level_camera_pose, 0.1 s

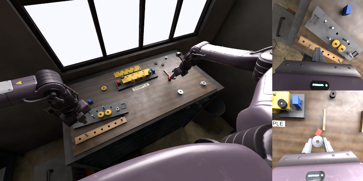R 281 575 581, -19 94 28, 84 1 55, 38. L -262 534 217, 0 100 0, 63 0 78, 0. Base. Camera 660, 0 79 61, 100 0 0
R570644395481594528584501555038 L434633304500600500563500578000 B500500500

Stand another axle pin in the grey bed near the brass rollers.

R570644395481594528584501555000 L434638299500600500553500585024
